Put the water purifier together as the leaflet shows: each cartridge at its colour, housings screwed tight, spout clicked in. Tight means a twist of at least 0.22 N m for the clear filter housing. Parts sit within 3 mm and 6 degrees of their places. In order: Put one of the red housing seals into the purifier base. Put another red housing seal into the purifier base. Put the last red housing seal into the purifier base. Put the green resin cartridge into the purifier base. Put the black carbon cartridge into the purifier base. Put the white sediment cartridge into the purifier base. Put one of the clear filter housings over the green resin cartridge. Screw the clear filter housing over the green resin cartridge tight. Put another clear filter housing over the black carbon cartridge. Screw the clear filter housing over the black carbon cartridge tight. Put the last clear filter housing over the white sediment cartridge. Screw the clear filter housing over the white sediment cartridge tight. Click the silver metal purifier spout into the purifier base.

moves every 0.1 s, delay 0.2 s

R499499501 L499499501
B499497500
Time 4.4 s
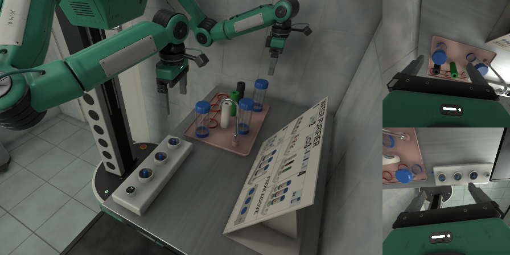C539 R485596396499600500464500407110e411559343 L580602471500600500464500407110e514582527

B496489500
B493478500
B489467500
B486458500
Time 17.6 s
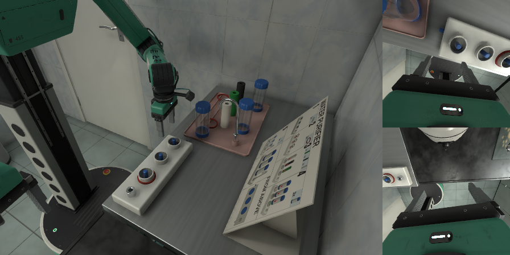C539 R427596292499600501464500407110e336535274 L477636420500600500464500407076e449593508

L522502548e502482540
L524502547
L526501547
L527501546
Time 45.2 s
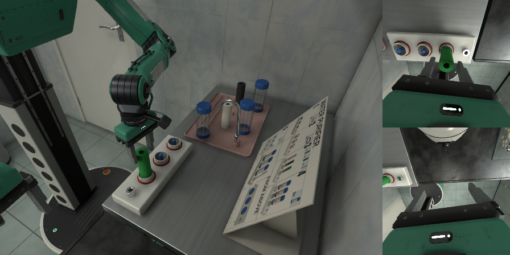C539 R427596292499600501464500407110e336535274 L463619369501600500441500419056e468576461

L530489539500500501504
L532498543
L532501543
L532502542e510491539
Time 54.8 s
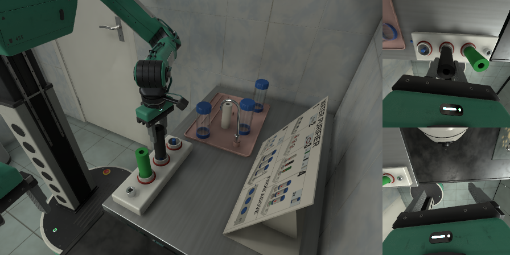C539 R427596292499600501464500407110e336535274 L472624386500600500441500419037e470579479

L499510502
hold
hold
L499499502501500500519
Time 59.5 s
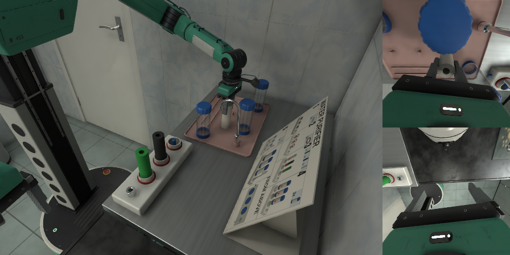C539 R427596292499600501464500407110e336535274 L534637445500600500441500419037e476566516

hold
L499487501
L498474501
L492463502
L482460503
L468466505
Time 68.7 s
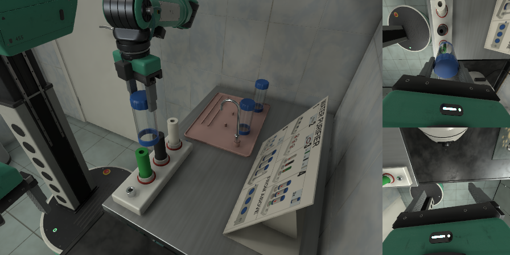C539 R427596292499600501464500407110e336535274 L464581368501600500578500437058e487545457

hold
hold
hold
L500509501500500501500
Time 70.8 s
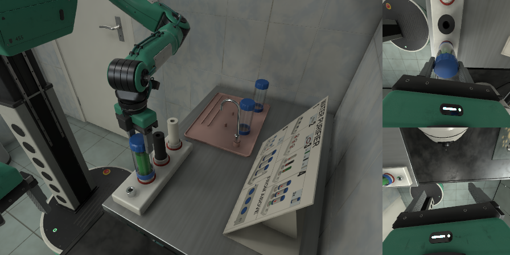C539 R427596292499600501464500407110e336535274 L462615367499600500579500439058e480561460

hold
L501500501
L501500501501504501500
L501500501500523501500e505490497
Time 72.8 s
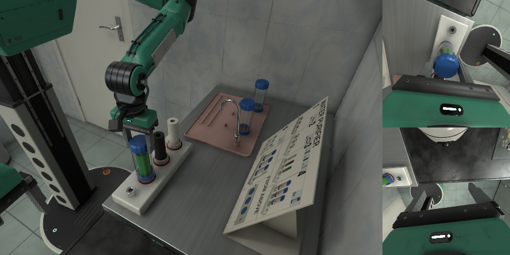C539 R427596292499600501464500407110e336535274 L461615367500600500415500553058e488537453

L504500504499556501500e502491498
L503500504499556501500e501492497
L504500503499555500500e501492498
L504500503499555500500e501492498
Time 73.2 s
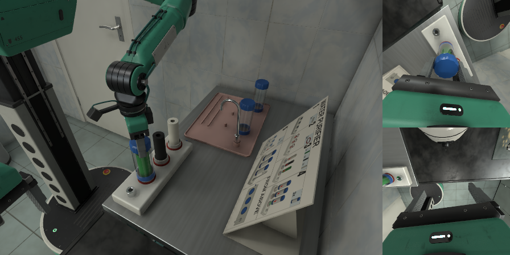C539 R427596292499600501464500407110e336535274 L461615367499600500493500600058e489533452

L504500503499556500500e501492498
L504500503499556500500e501491498
L503500502499555500500e500494497
L503500502499555500500
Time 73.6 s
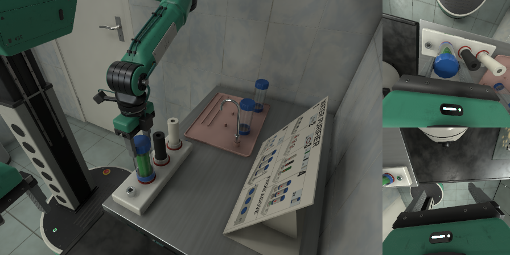C539 R427596292499600501464500407110e336535274 L461616367499600500561500579058e489529451

L503500502498552500500e500495497
L503500501499533500500
hold
L503499501499502500500
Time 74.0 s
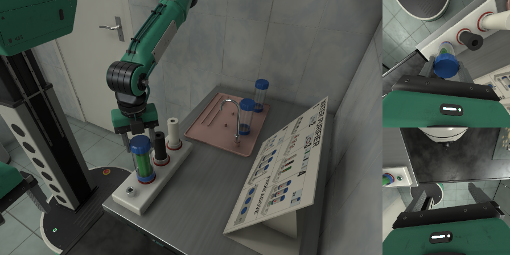C539 R427596292499600501464500407110e336535274 L461616368499600501598501522058e489527450

hold
hold
L502500501499500500514
L502500501499500500512
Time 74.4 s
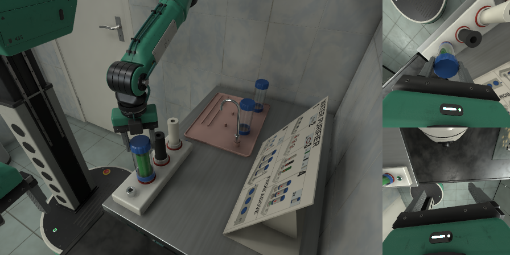C539 R427596292499600501464500407110e336535274 L461616367499600501598501520058e489527450

hold
hold
L499499502500496500500
L499499502500476500500
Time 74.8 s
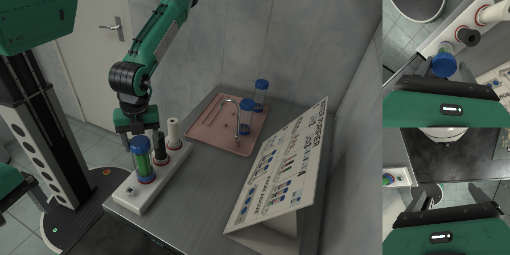C539 R427596292499600501464500407110e336535274 L462616367499600500598501520070e490527450

L499499501500456500500
L500499501500447500500e499507501
L500499502501445500500
L499499501501445500500
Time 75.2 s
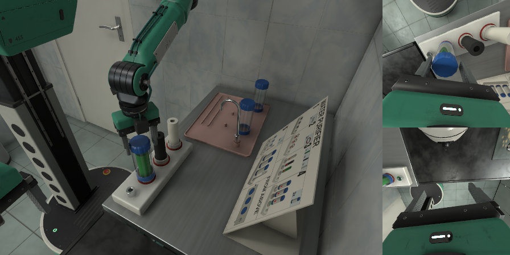C539 R427596292499600501464500407110e336535274 L462616367499600500573501568070e490529451

L499499501501445500500e499508502
L499499502501444499500
L499499501500444499500
L499500501500445500500e498509501
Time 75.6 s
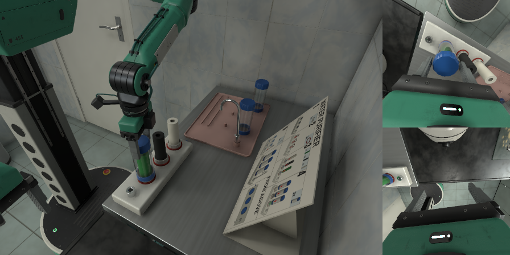C539 R427596292499600501464500407110e336535274 L462616367499600500498500600070e489532453

L500500502501445500500
L500499501501445500500
L499499502501445500500
L499499502501445500500e498510502
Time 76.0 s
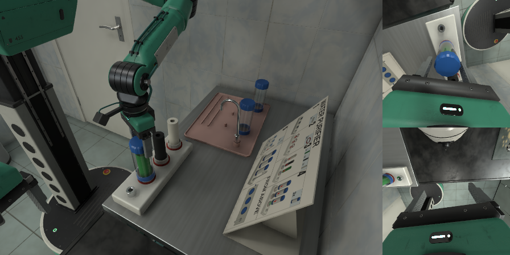C539 R427596292499600501464500407110e336535274 L462616367499600500425499566070e489537454

L499500502501445500500
L499499501500445500500
L499499501500445499500
L499499501501445500500e496511501
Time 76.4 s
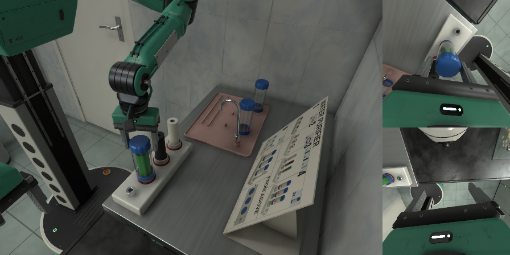C539 R427596292499600501464500407110e336535274 L462616367499600500401499489070e488542456

L499499501501445500500
L499500501501445500500
L499500502501445500500
L500499502500445499500e495513502
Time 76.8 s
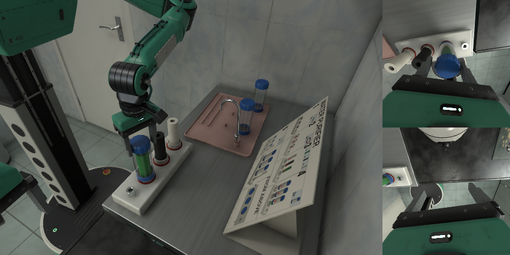C539 R427596292499600501464500407110e336535274 L462616367499600500442499419070e486548457

L499499501500448499500
L499499501500468500500
L499500502500489500500
L500499501500498500500
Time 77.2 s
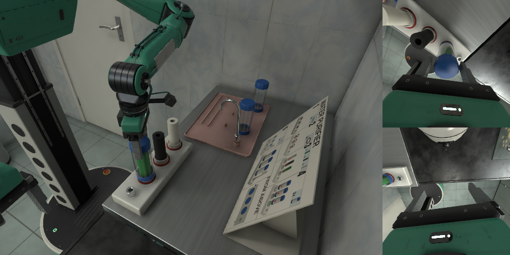C539 R427596292499600501464500407110e336535274 L462616368499600500507500400070e484553458

L500499501500500500478
hold
hold
hold
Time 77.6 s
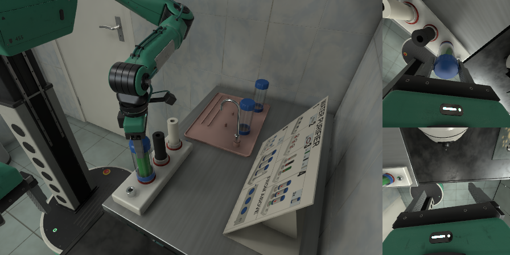C539 R427596292499600501464500407110e336535274 L462616367499600500508500400058e484553458

L499499502500504500500
L499499502500523500500
L499499502499544500500e505486496
L499499502499554500500
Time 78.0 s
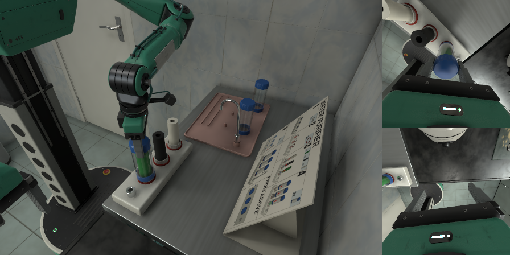C539 R427596292499600501464500407110e336535274 L462616367499600500494500400058e484552458

L499499503499556500500
L500499504498556501500e505486496
L500499504498556501500e506483497
L501499504498556501500
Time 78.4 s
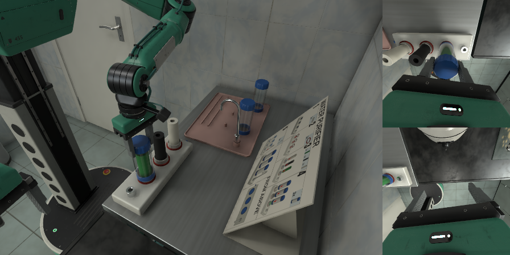C539 R427596292499600501464500407110e336535274 L462616367500600501423500436058e486545456

L501499505498556501500
L502499505499556502500
L503499505499556502500e503488498
L503499505499556501500e503487497
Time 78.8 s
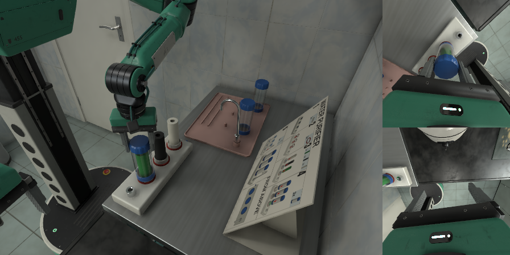C539 R427596292499600501464500407110e336535274 L461616366500600500401500514058e488540454

L504499505499556501500e503488498
L504499505500556500500e502490497
L505499505500556500500e501491496
L504499505500556500500e501490496
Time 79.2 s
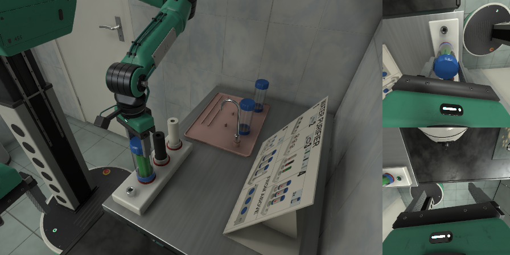C539 R427596292499600501464500407110e336535274 L461616367499600499444500583058e489535453

L504499504499555500500e501490496
L504499504499555500500e501491497
L504499503499556500500e501492498
L504499502498556500500e501492498
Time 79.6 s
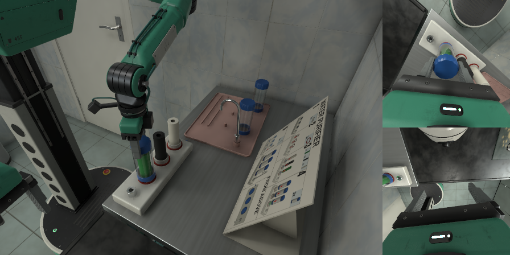C539 R427596292499600501464500407110e336535274 L461616367498600501523500597058e489531451

L504499502498556500500e501492498
L503499501498556500500e500493497
L503499501497552500500
L502499500498533500500
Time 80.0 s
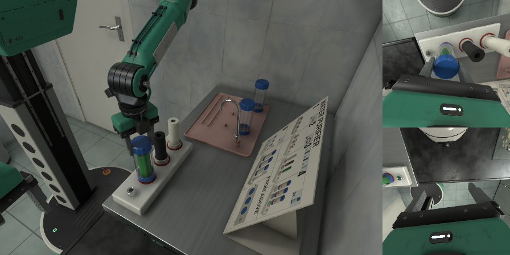C539 R427596292499600501464500407110e336535274 L461616368499600501588501548058e489528450

hold
hold
hold
L501499500499500500515
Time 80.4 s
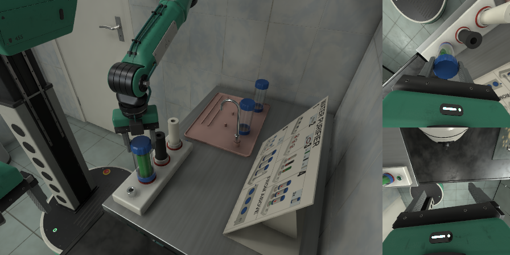C539 R427596292499600501464500407110e336535274 L462616368499600501598501521058e489527450

L501499500499500500512
hold
hold
L499499502499488500500
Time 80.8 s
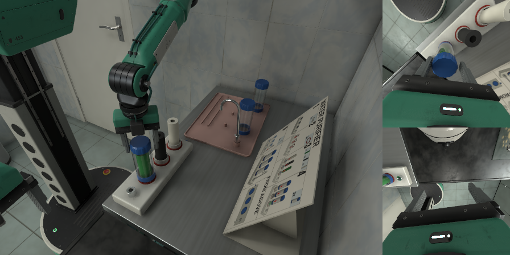C539 R427596292499600501464500407110e336535274 L462616367499600500598501521070e489527450

L499499502500466500500e500504502
L499499501500450500500
L500499501501445500500
L500499502501445500500e499507501
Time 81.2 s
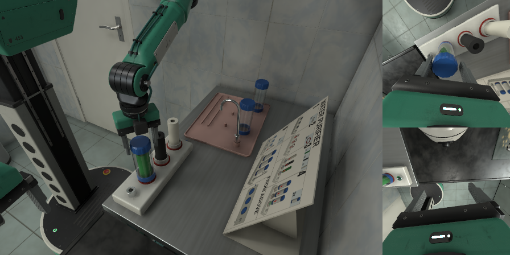C539 R427596292499600501464500407110e336535274 L462616367499600499580501560070e490528451

L499499501501445500500
L499499501501445500500
L499500502501445499500e499508503
L499499501500445499500
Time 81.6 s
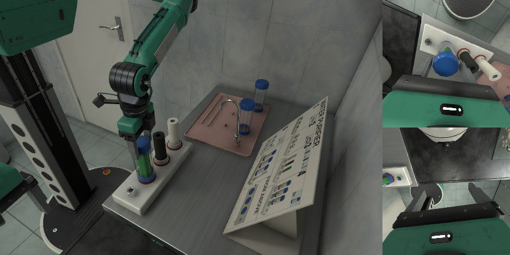C539 R427596292499600501464500407110e336535274 L462616367498600500509500600070e489532452

L499499501500445500500
L499500502501444500500e498510502
L500499502501444500500
L499499501501445500500
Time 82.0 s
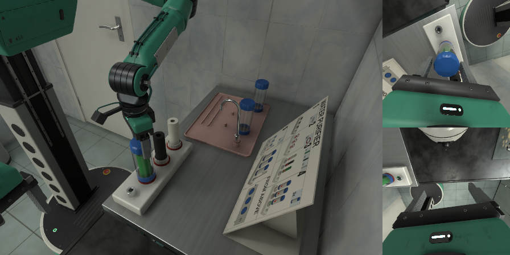C539 R427596292499600501464500407110e336535274 L462616367499600500432500573070e489536454

L499499501501445500500e497511502
L499500502501445500500
L500499501500445500500
L500500502500445499500e497512502
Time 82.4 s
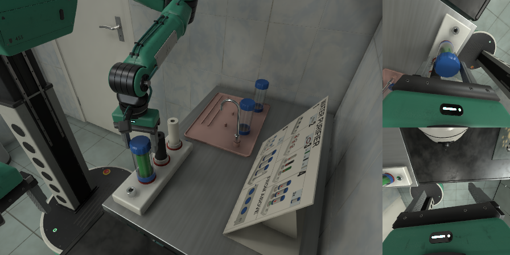C539 R427596292499600501464500407110e336535274 L462616367499600500400499499070e488541455

L499499502501445500500
L499499501501445500500
L499499501501445500500e494514501
L499499501501445500500
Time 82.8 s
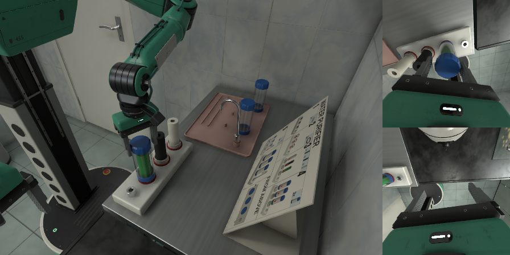C539 R427596292499600501464500407110e336535274 L462616368499600500434499425070e486547457

L499500501500445500500
L499500502500457499500e495511501
L499499502500479499500
hold
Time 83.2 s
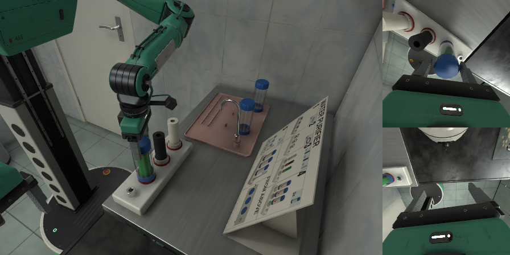C539 R427596292499600501464500407110e336535274 L462616368499600500504500400070e484553458

hold
L500499501500501500478
hold
hold
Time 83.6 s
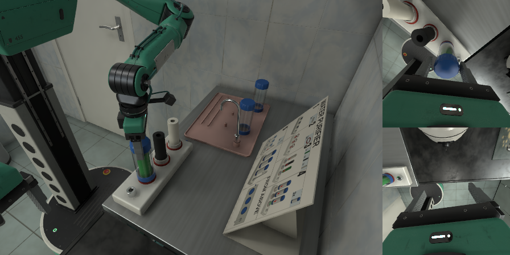C539 R427596292499600501464500407110e336535274 L462616367499600499508500400058e484553458

hold
L499499502500512500500
L499499502500534500500
L499499502499550500500e506486496
